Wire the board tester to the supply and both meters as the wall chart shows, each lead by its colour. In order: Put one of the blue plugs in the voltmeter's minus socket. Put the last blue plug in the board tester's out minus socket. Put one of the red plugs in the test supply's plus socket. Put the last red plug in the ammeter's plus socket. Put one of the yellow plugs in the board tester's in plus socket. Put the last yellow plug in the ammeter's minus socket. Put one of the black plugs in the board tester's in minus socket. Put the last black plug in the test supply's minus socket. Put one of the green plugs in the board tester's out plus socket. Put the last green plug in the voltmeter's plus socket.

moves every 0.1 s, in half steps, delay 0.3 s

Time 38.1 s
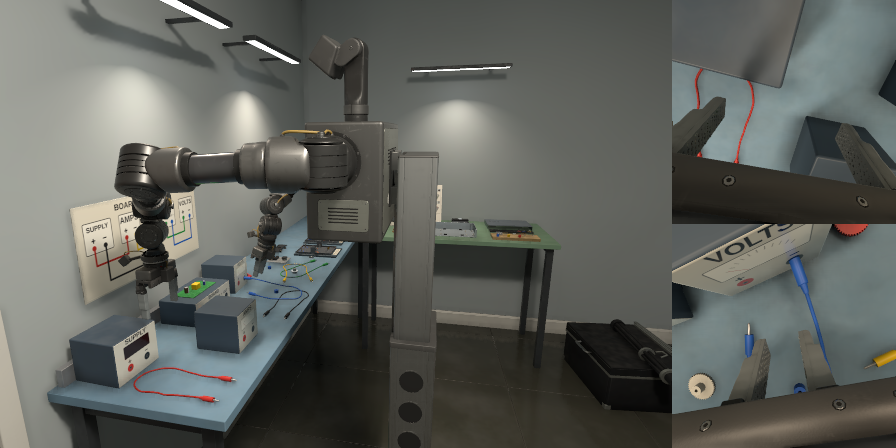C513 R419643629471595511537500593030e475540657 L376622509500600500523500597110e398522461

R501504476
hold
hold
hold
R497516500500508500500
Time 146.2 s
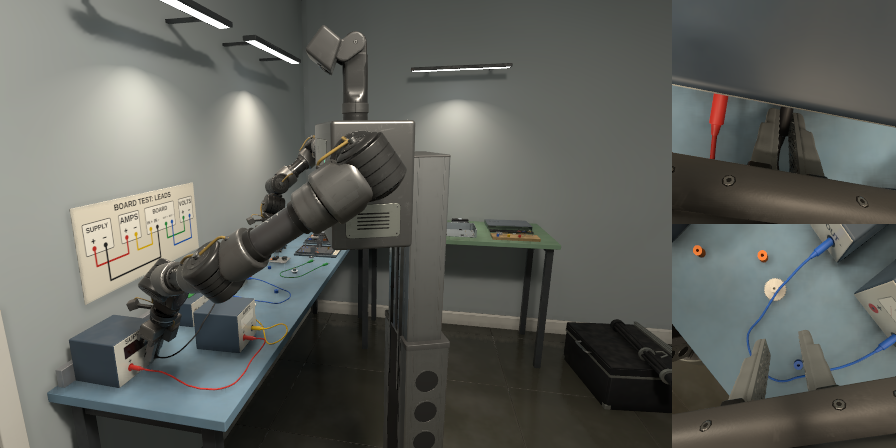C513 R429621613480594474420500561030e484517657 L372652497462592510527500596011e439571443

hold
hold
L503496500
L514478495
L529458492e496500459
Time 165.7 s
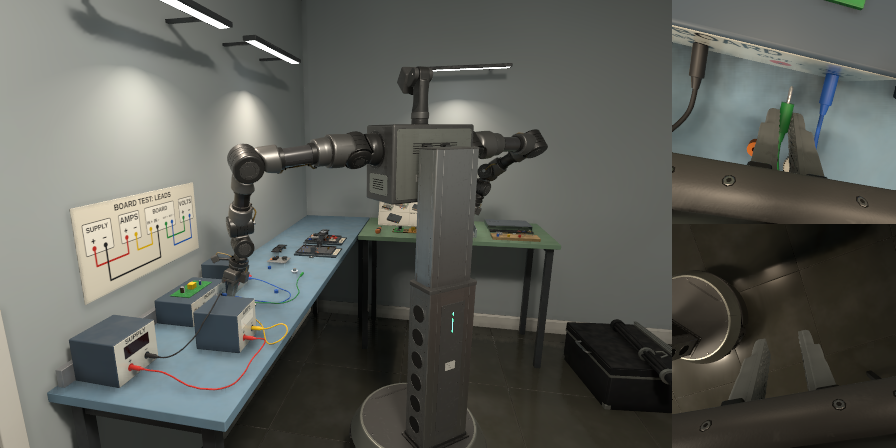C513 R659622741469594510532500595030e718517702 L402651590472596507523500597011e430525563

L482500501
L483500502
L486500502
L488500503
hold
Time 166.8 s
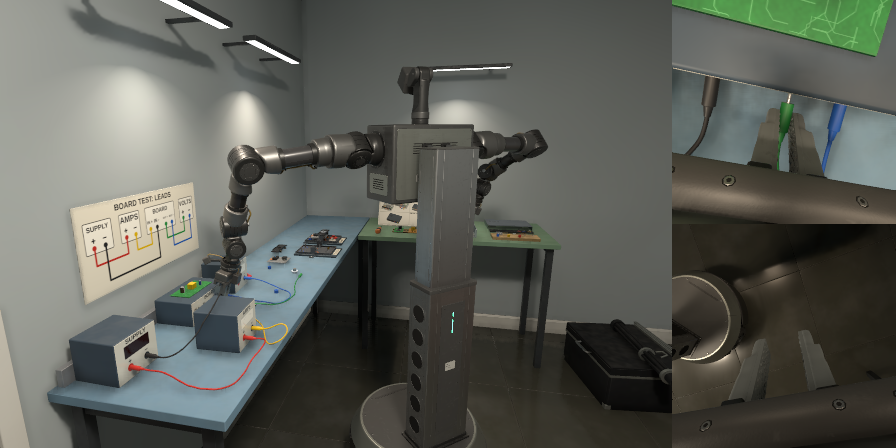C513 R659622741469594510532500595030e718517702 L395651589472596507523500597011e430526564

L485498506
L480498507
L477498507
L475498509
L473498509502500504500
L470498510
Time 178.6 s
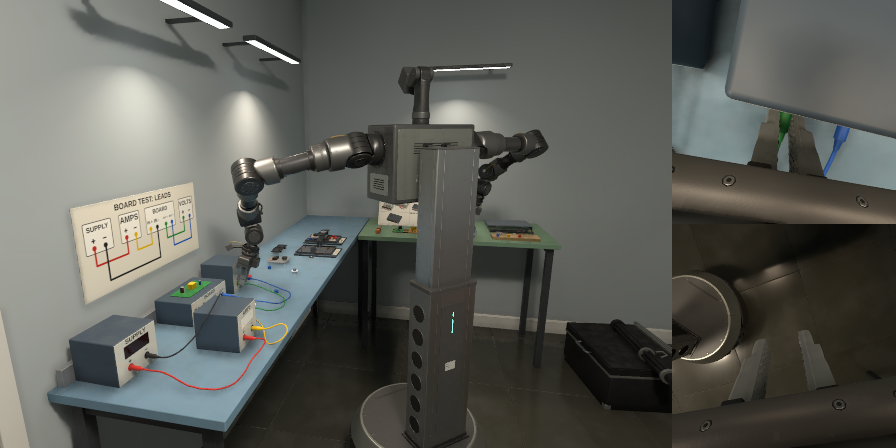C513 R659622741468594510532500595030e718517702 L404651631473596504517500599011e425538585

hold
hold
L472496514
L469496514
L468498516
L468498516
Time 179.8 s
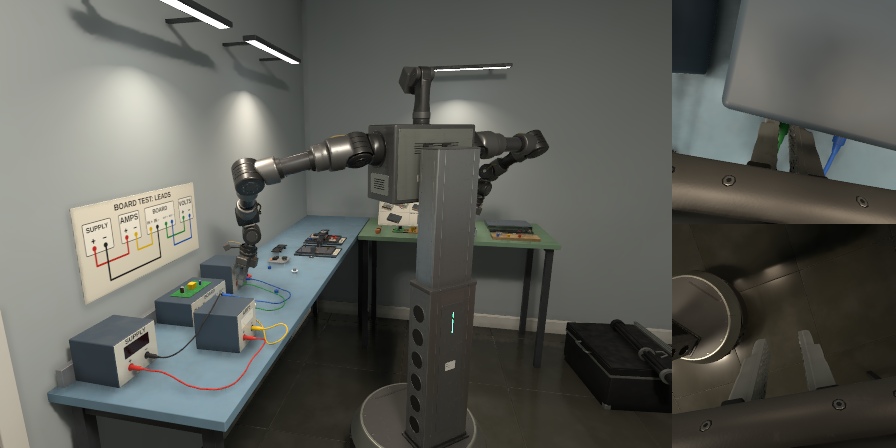C513 R659622741468594510532500595030e718517702 L403651631475597504518501598012e425538586

hold
L483498509
L491498505
L496498502
L500498500502498504511
hold
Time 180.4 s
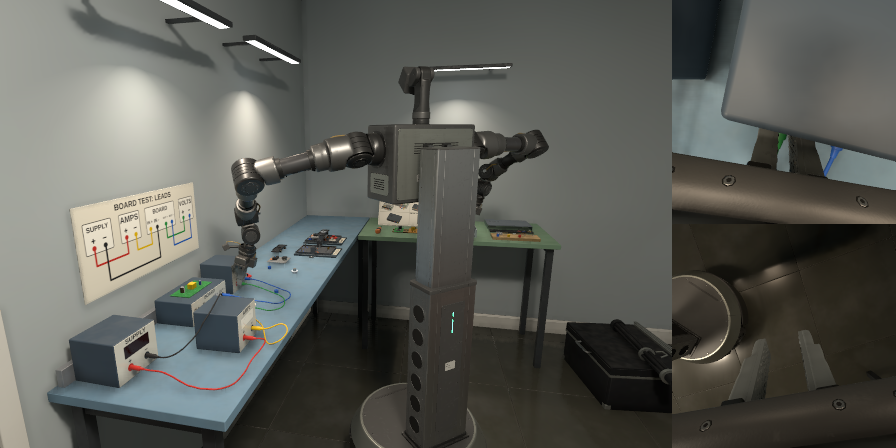C513 R659622741468594510532500595030e718517702 L401651631474596504517501598012e425538586

hold
hold
L501500498
L508504496500506500500
L515506494500510500500
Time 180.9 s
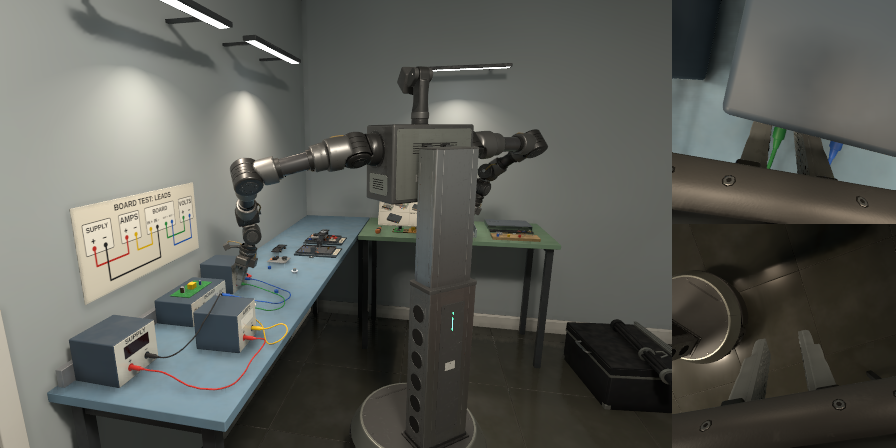C513 R659622741469594510532500595030e718517702 L401651631471596505517500599023e425538585

L514506495
L507502498
hold
L500500500500500500478
hold
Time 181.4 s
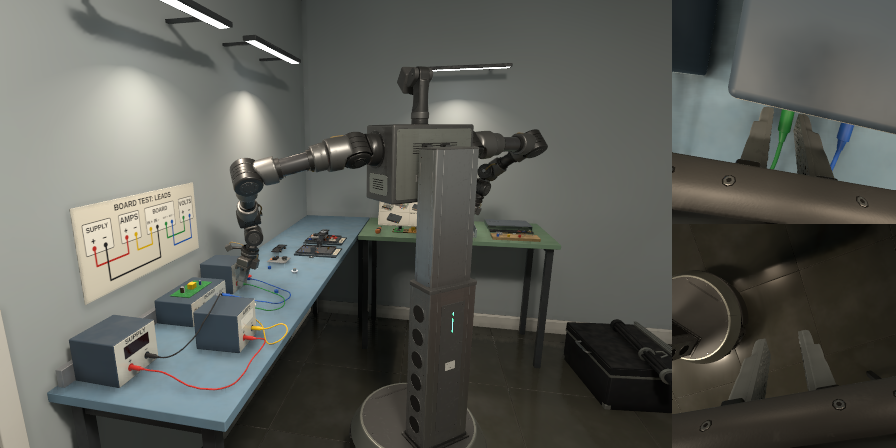C513 R659622741469594510532500595030e718517702 L404652630472596506521500598023e425538584

hold
hold
hold
hold
hold
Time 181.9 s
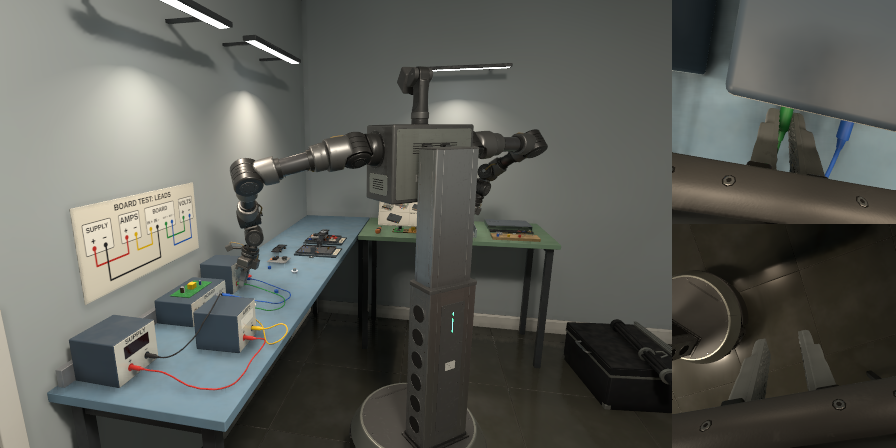C513 R659622741469594510532500595030e718517702 L404652630472596506521500598011e425538584

hold
L493498500500500500500
L488498503
L482498504
L478498506
L472498506
hold
L470500507
L475500506
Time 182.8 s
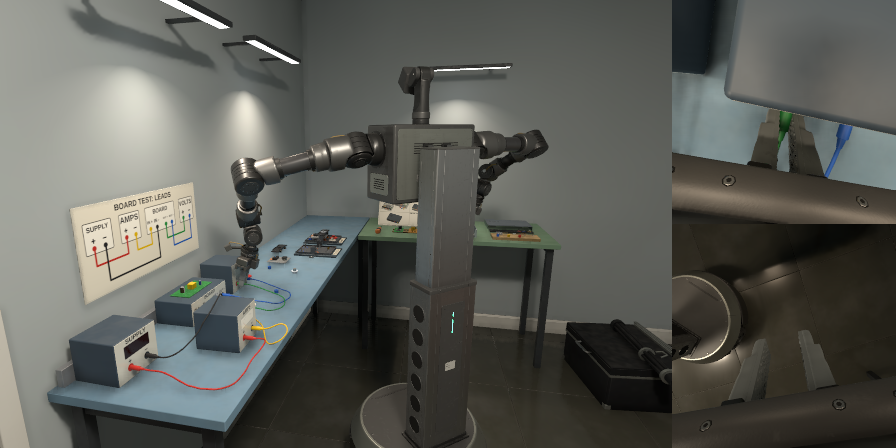C513 R659622741468594510532500595030e718517702 L404652630474596506522500598011e425538584

hold
hold
L485498503
L492498501
L496498499
L498498499502500504519
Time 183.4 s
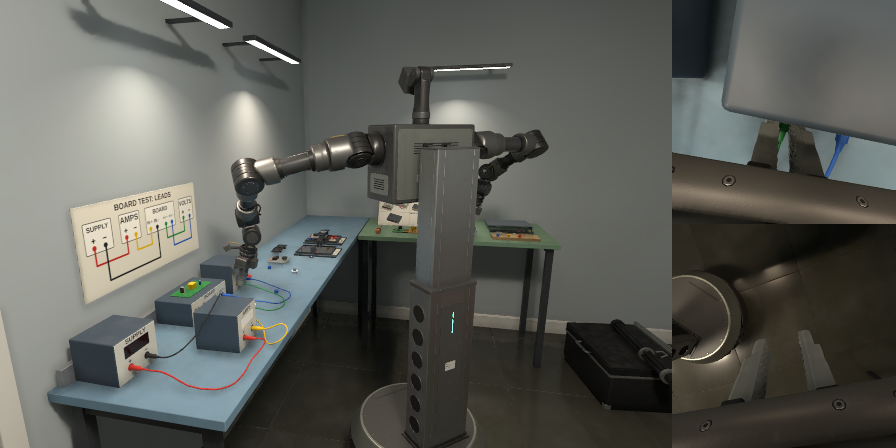C513 R659622741468594510532500595030e718517702 L403652630474596506522500598011e425538585

L500498500
hold
hold
hold
L500500500
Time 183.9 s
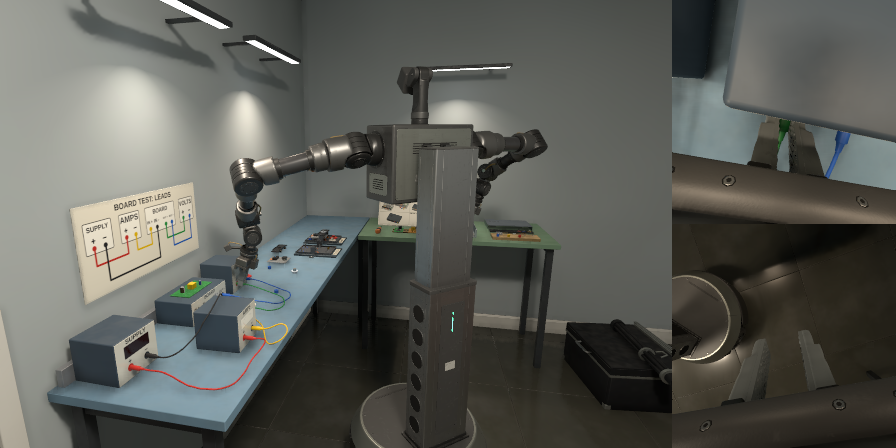C513 R659621741469594510532500595030e718517702 L403652630472596506522500598015e425538584

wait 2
L504496498
L518474496500502500500
L536448492500506500503
L564428486502516501500
L584418479502528501509
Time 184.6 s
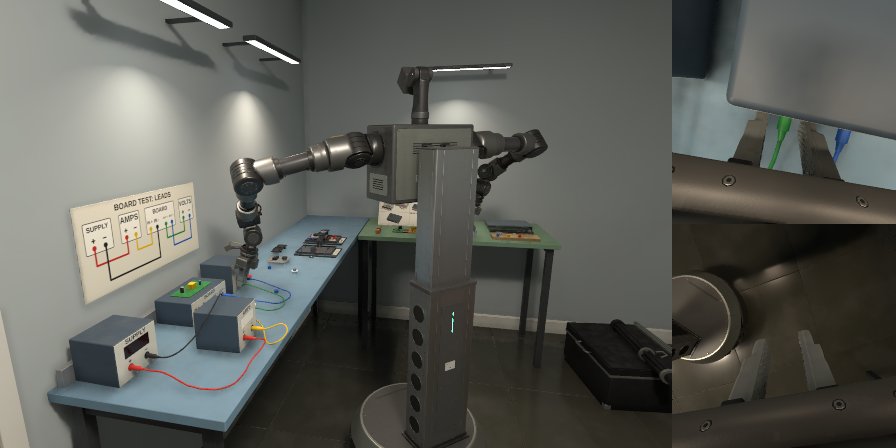C513 R659622741469594510532500595030e718517702 L403651630472596507522500598030e425538583

L580400481502534501500
L565384484500534503505
L549380489500530503500
L537388491500526503504
L530404493502522501500
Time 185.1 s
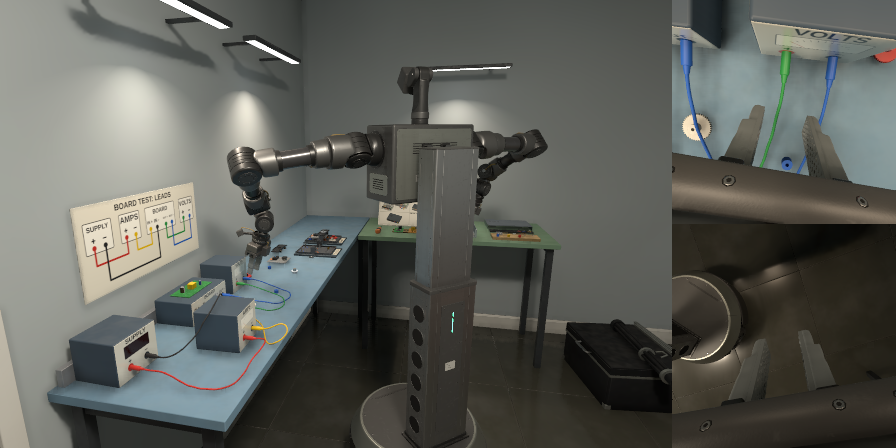C513 R659622741469594510532500595030e718517702 L419630627472595513540499592044e428524567

L525420494502520501500e520476457
L518438496502516501500e514486468
L512456497502510501500e510494477
L507476498500504500500
L503494500500502500503
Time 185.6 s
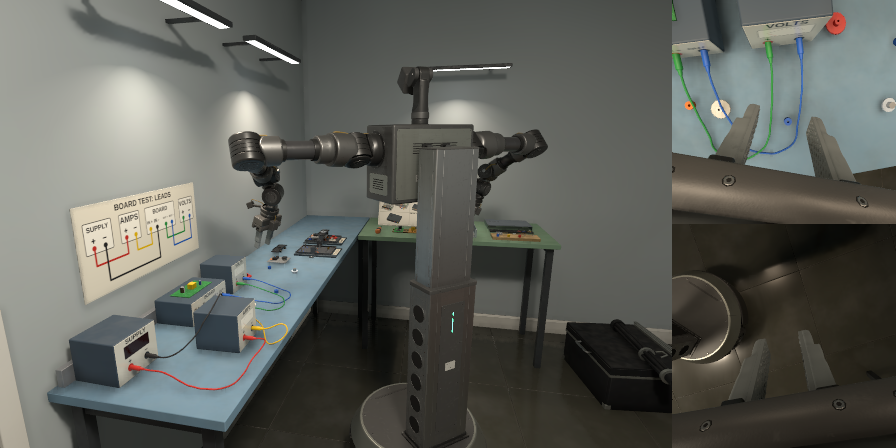C513 R659622741469594510532500595030e718517702 L428606625473594520558499581048e434515555

hold
hold
hold
hold
hold
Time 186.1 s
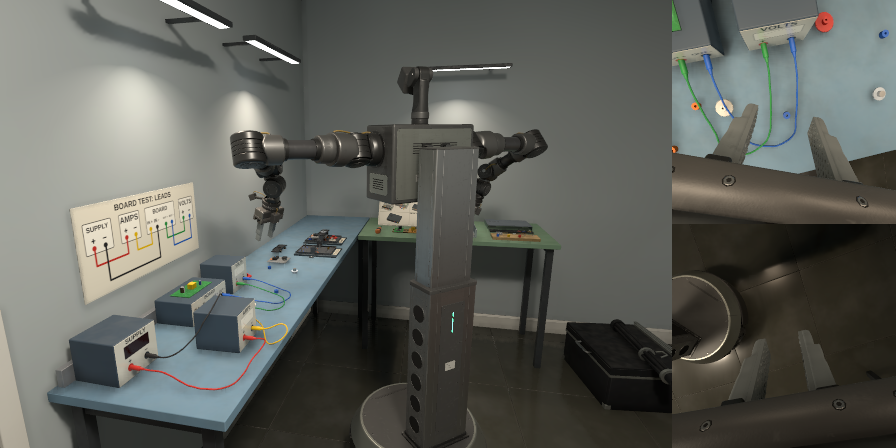C513 R659622741469594510532500595030e718517702 L429602624474594521561499579051e435514554

hold
hold
hold
hold
hold
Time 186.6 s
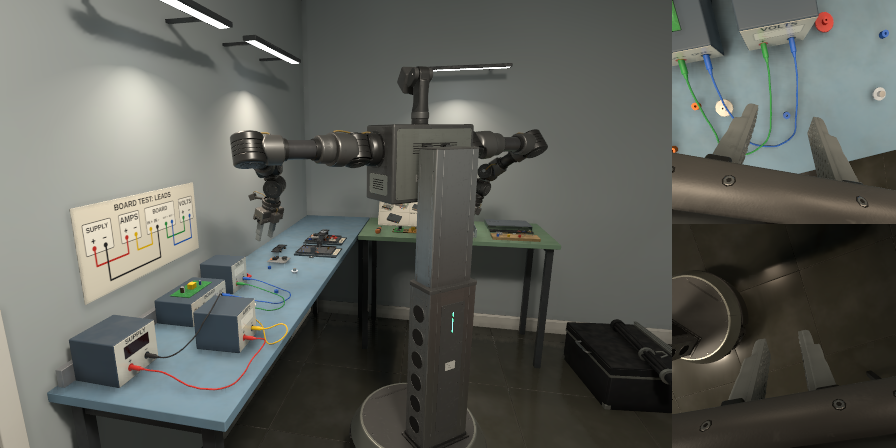C513 R659622741469594510532500595030e718517702 L429602624474594521561499579051e434514554

hold
hold
hold
hold
hold
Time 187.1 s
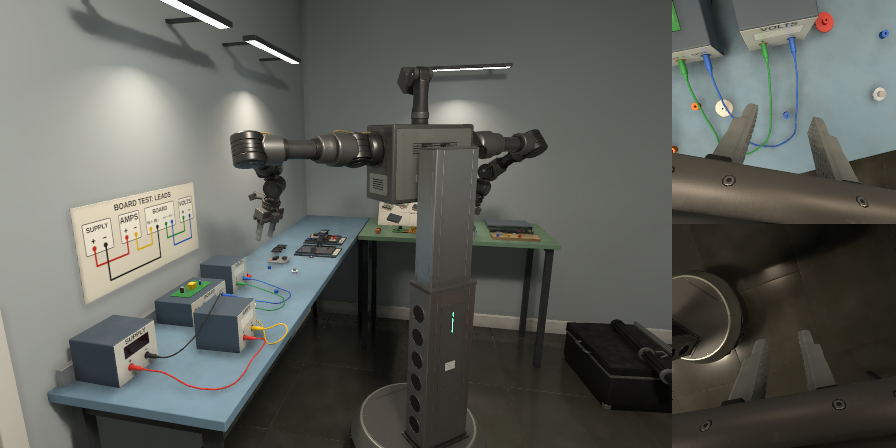C513 R659622741469594510532500595030e718517702 L429602624474594521561499579051e434514554

done
